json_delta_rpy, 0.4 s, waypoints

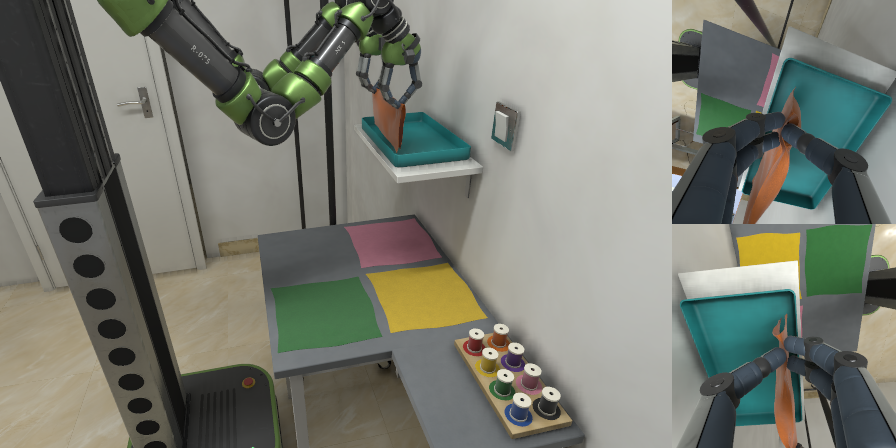R 630 -15 492, 0 0 -100, -100 0 0, 0, tips 0 -6 142, 12 8 144, -12 9 145. L 629 187 482, 0 0 -100, 97 24 0, 0, tips 0 6 142, 12 -7 145, -12 -9 145. Base. Camera 263 -1042 777, 17 85 -50, 98 -21 -3

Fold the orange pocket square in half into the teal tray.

{"right": {"position": {"x": 13.2, "y": -0.5, "z": -26.1}, "rotation": {"roll": 0.0, "pitch": -0.1, "yaw": 0.0}, "thumb": {"thumb_x": 0.0, "thumb_y": 13.9, "thumb_z": -7.1}, "index": {"index_x": 0.0, "index_y": -10.2, "index_z": -4.3}, "middle": {"middle_x": 0.0, "middle_y": -12.3, "middle_z": -5.5}}, "left": {"position": {"x": 12.8, "y": 0.3, "z": -26.0}, "rotation": {"roll": 0.0, "pitch": 0.0, "yaw": -0.4}, "thumb": {"thumb_x": 0.0, "thumb_y": -12.9, "thumb_z": -6.5}, "index": {"index_x": 0.0, "index_y": 11.1, "index_z": -5.1}, "middle": {"middle_x": 0.0, "middle_y": 12.3, "middle_z": -5.5}}, "base": {"forward": 0.0, "left": -0.1, "turn_left": 0.0}}
